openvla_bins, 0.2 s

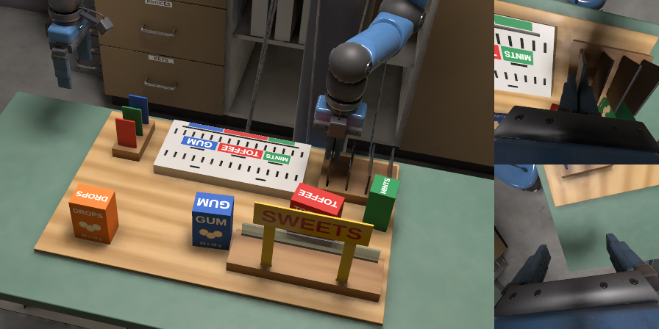R -365 -205 1510, -5 72 69, -23 67 -71, 94. L 175 -26 1451, -6 72 69, 97 19 -12, 7. Base. Camera 1078, 5 -72 -70

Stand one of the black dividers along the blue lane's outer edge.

128 128 128 128 128 128 255 115 111 115 125 127 129 0 128 128 128
